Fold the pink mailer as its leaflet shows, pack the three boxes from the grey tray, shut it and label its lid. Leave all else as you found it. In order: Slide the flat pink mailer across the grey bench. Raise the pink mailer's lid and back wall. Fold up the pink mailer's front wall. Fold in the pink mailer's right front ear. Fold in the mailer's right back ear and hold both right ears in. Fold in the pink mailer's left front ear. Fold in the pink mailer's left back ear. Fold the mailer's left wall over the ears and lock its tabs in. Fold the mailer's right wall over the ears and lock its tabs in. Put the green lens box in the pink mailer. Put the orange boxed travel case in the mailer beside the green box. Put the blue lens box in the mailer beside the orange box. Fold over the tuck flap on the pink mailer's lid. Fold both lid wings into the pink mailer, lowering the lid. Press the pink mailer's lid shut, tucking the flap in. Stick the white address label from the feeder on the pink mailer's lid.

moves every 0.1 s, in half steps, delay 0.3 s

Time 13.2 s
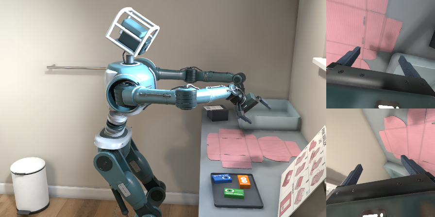C518 R618651664574564522433566534110e523609599 L605678743500600500511500599110e539626780

R465552452519570550500e508532517
R465546445513564545500e504530512
R463540448509558540500e503532509
R461536454507552536500e501526506
R461532461503546534500e498522503
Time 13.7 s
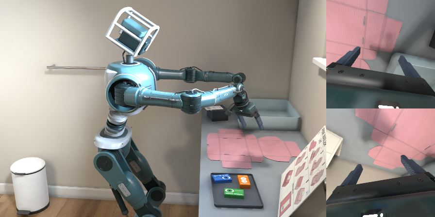C518 R609667660542591506455514588110e528617609 L605678743500600500511500599110e539626780

R463524470502538528500e502516504
R467520477502530526500e499516504
R475514480501524520500e499514504
R480512486500518514500
R488506492499512509500
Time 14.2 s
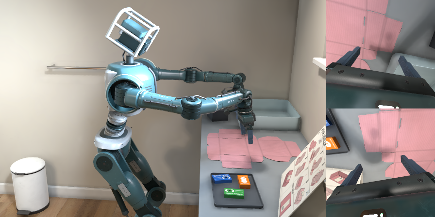C518 R599676649512599500496500600110e528624610 L605678743500600500511500599110e540626780

hold
hold
R500500500
hold
R500500500500500500465 L500500500500500500490
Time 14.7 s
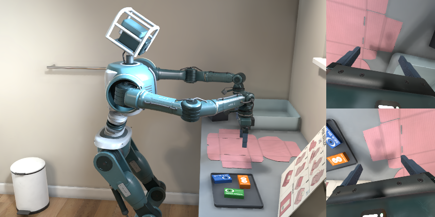C518 R594678646500600500511500599110e528626611 L605678743500600500511500599110e540626780

R502526501 L501526503
R504566505500500500460 L502566504500500500482
R505592506502500501460 L501592506
R507592505503500499460 L501594506
R505578503501500498460 L501580506501498498500
R503564502 L501564503e498522489
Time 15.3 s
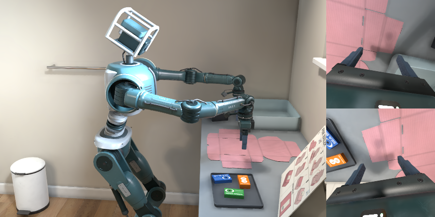C518 R595684646500600500511500599089e528629612 L605684743500600500511500599093e539629780

R502550501 L502550501e500514490
R500540500 L500540500500500500497
R500530500 L500530500500500500497
R502520501 L500520500
R500516500 L500514500
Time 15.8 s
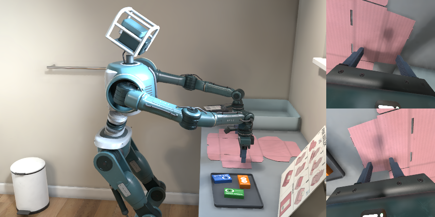C518 R596703647500600501511500599044e527637617 L606703744500600500510500599092e538637777

hold
L500514500
hold
hold
L500516500
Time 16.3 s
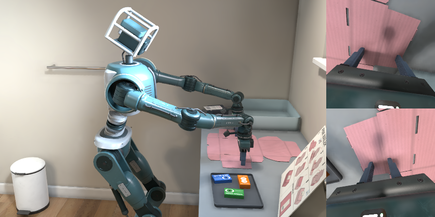C518 R596706647501600500511500599040e527639618 L605707744501600499510500599089e538638776

R500518500 L500518500
R484518501 L484520501
R461518504 L461520504
R435520506e474514439 L438520506
R427520508 L427520508
R425520507 L427522508
R427520508 L427522508
R425520507 L426522510
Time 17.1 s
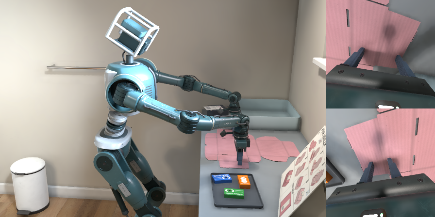C518 R590706648502600500511500599040e525640611 L600707744502600499510501600089e535639783

R423520506 L424522511
R426520505 L426522510
R426520505 L424522508e467498541
R425520507 L426522510
R423520506e474506470 L424522508
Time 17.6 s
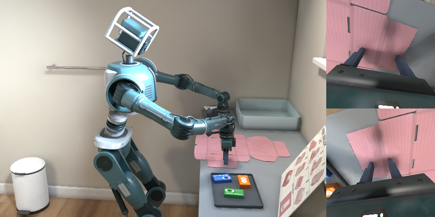C518 R572706650503600500510500599040e517642597 L583706746502600499510501600089e525640798

R441520505 L438522509
R464520502 L462522506
hold
hold
R487518501501500506500
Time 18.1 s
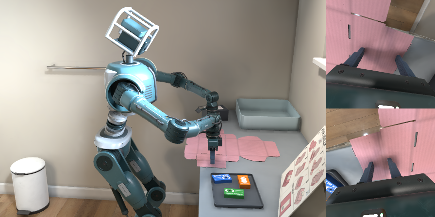C518 R559706651503600499510500599040e512642592 L569706747503600499510501600089e520638805

R484518501 L479522505
R482518502501498506500 L471522507502498504500
R482518502501496506500 L465522505502496504500
R482518502 L467522506
R484518501501498503500 L472522505
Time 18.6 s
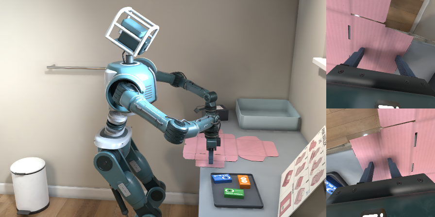C518 R558706651502600500510500599040e512642591 L567706748502600499510501600089e519638805

L481522504501500506500
L485522504
L488522504
R491512499501500506479 L488516504
R491484499 L488488504
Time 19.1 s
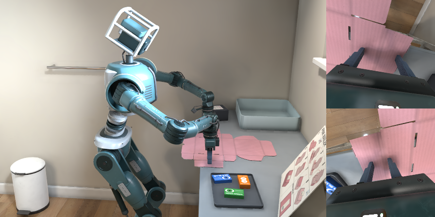C518 R556706651502600500508500600040e512643591 L564706748502600499507501600089e517638808

R494452498502502504471 L489460502
R513438499513510502500 L493456493501500498500
R528452495527518506485 L485478483501500496500
R549470492545530512500 L475498469500500490500
R564474491560540515495 L467502456499502484500
R577474490571548517500 L453500441499502480500
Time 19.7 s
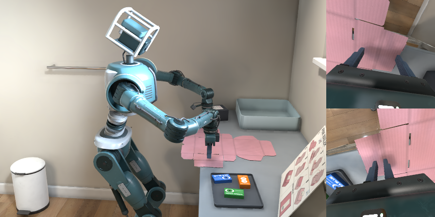C518 R556699651500600504511497599013e511640589 L562701748501600500508500600089e517636809

R583476492574550516500 L443500427497502476500e510516485
R582482493569546516500 L432502415498502472500
R576486499561542513500 L425502405497504469500
R572490501555538511500 L414502395497504466500
R569496501553536512500 L416500396497502466500
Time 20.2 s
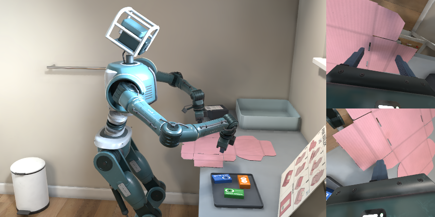C518 R575691649499580560550448570000e506646587 L550700733518598499509500600089e519641805

R568500500553536512500 L445498431497500476500
R569502499554538513500 L482498473
R570506500554538513500 L500502500498500499500
R566510499551536511500
R542510499532522507500
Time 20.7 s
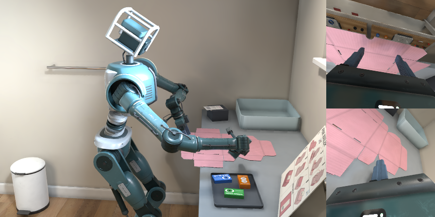C518 R591689649515546587571433523000e508654595 L532700712542591496511500599089e525654788

R516504499512508503500
hold
hold
L498518499
L498536499e496506499
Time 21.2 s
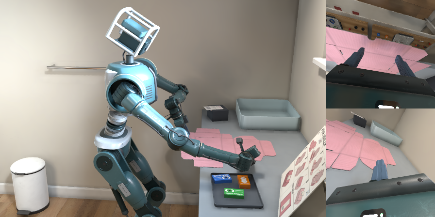C518 R604690648534517593577438483000e514657608 L532700712542590495511500599089e525654788

L498544499
L500538500
L500534500
L503532499502502501500
L507530500
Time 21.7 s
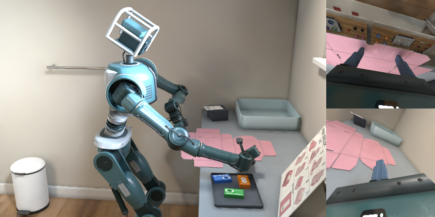C518 R604690648534517592577438483000e514657608 L532706712542590495511500599089e524655788

R501500506 L507524500
R503502531 L504514501
R503506560501502503500
R504508575e495516514
R506506577501502503500e502512518
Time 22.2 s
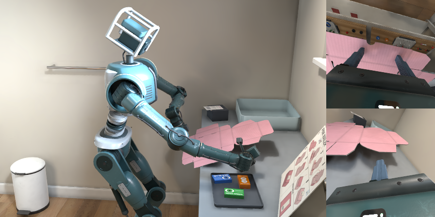C518 R604690649534517592577438483000e514657608 L533713711542591495511500599089e522658789

R506506577501500503500
R504506573502500504500 L502498501
R504504544 L503474499499500497500
R503502517 L506452499
R502500501 L509442497499500494500e518478495
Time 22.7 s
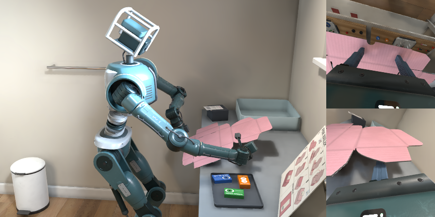C518 R605692666534517592578440482000e514661613 L533714711542591495511500599089e522658789

L518448498500498490500
L545452494499500480500
L571458493498500472500
L586466491497500466500
L586478491496500463500e508486498
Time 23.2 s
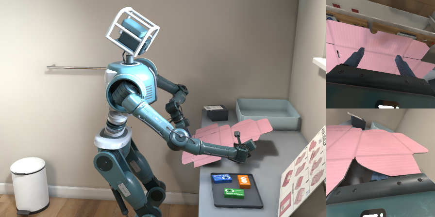C518 R605692672534517592579441481000e515662616 L535703711546589495511500599089e525654788

L578498493496500463500e504496498
L565516494497500466500e498508496
L539528496497500479500e493516495
L516528499500502490500e495510497
L501530498
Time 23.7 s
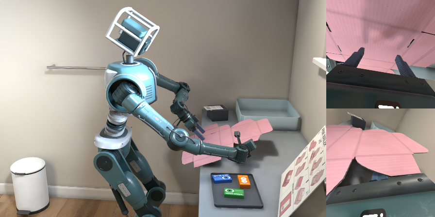C518 R605692672534517592579441481000e515662616 L555696709570571492511500599089e527651788

L497530501500500500500
L496534502
L494536501
L494532501
hold
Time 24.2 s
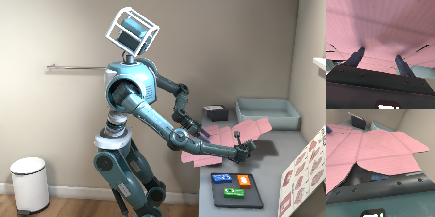C518 R605693672535517592578441482000e514662616 L561702708577563491511501599089e526654787

hold
hold
R485478504499486477500
R468460507496472456500
R456456508495466443500
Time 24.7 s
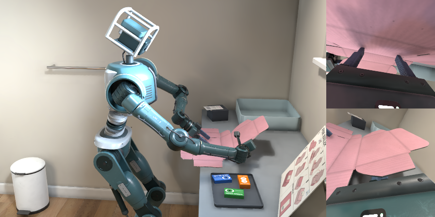C518 R605693672534517592578441481000e514662616 L561704708578562490511502599089e525655787

R451462508496468442500
R443470505497472440500
R437474503496476439500e469518464
R428480502496478434500e459522457
R420484503496480434500
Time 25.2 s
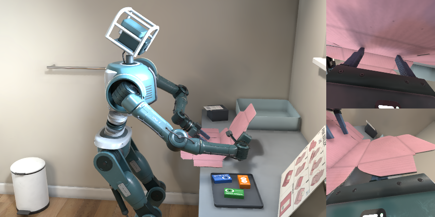C518 R596683674517509598549413499000e514662614 L561704708578562490511502599089e525655787

R413496506494486455500
R408502510493494478500
R411510509495498494500
R421518509493498500500
R439520507492498502500
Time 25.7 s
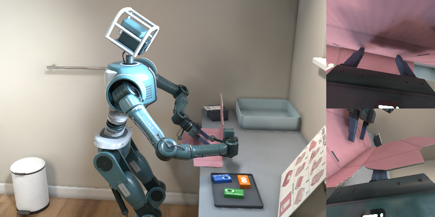C518 R576679675505508600502400508000e502668604 L561704708578562490511502599089e525655787

R455522506492498502500
R474514502
R492506502
hold
hold
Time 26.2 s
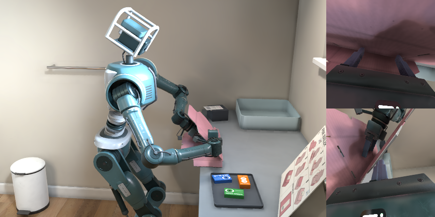C518 R559684677505515599500401515000e487672595 L561704708578562490511502599089e525655787

R537484496504502501500e526490508
R573470492507506500500
R594474490503508499500
R597494489497508501500
R598510487494512501500
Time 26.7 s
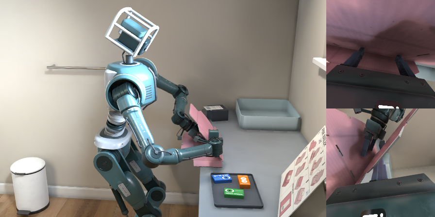C518 R563681676506513599501401513000e488672595 L561704708578562490511502599089e525655787

R595524485493516500500
R587542475490520500500 L497520505504500508500
R575554462486524503500 L497520505505500511500
R541542436484528506500e492492473 L498522506506500516500
R508520414483526508500 L498524506506500523500
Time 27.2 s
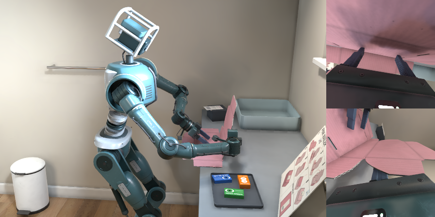C518 R587682673516516597502401516000e504667605 L561704708578562490511502599089e525655787

R482508403480524508500 L498526506507500532500
R468502412479520505500 L498528506508500537500
R450502449475514497500 L498530506509500540500
R435502485472510488500 L498532506508500542500e516482491
R417502508471506482500 L498534506507500543500e518480488
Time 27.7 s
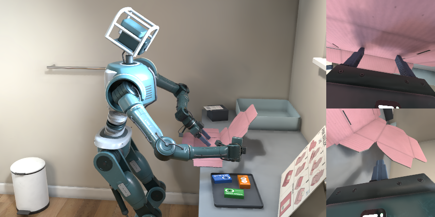C518 R592689653535532588512405529000e501664597 L561705707568573491511502599089e526653787

R406500513470504480500 L498536506507500543500e515488486
R405502518469500479500 L498536506508500542500
R410502521470496480500 L497536508508500542500
R422508529470492480500 L497536508508500542500
R434512537469488481500 L497536508508500542500
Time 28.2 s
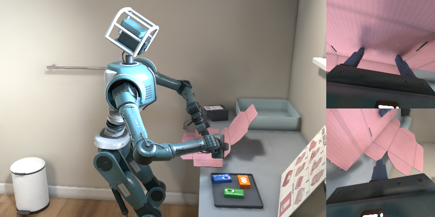C518 R572689650547547574503415552000e481659578 L562705707541591494511501599089e530647786

R442514545469484481500 L495536507506500541500
R449516550470482484500 L495534507506500538500
R451518554470482484500 L495534507505500525500
R451516554470480484500 L495532507
R449514553469480486500
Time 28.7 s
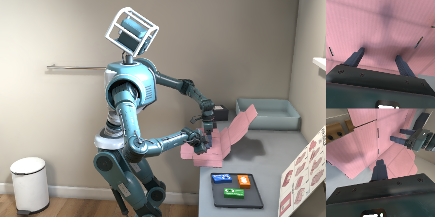C518 R553691659550558564483433573000e472654572 L562706707508600498511501599089e534645781

R449512553470478487500e521528526
R451512554470478487500e525530531
R454512553470478487500
R454512553469478489500
R454512553469478489500
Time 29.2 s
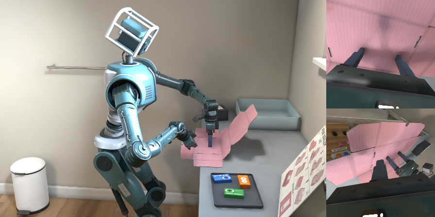C518 R539695673548568556462458583000e474661577 L562706707501600499511500599089e535645778

R453514555471476490500
R453520555472476491500
R451526554471474492500
R454528549472476495500
R471518531482484498500
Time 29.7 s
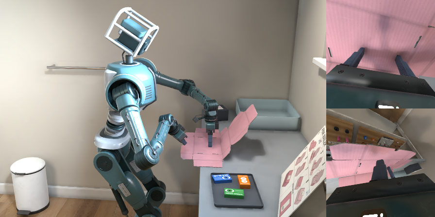C518 R525698689545577545440488579000e483673593 L562706707501600499511500599089e535645778

hold
hold
R503502499
hold
hold
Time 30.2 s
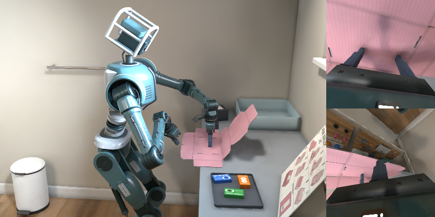C518 R519702696542582540431501572000e487677602 L562706707501600499511500599089e535645778

R503504502
hold
hold
R503502499
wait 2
R497522498
R493544495 L495532507
R502554497
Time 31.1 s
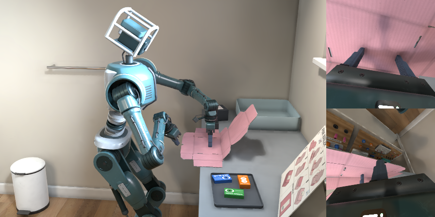C518 R519702696542582540431500573000e487677602 L562706707501600499511500599089e535645778

R513546499e496496492
R522516500e512492496
R526482498e520490499
R526448498502502501500
R528432498504508498500
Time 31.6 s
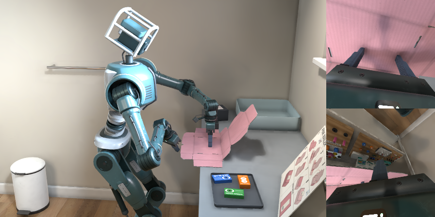C518 R519712695542582540431500573000e483678600 L562706707501600499511500599089e535645778

R544430496506520492500
R558442494509530487500
R569460491510534485500
R577478490509534484500
R581496488506530487500
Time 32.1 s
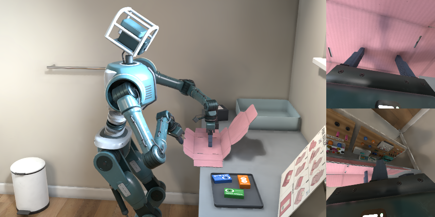C518 R527697694549578538440499580000e489676603 L562706707501600499511501599089e535645778

R578510488504524491500e510500510
R566522489502516494500
R550526491
R532520493
hold
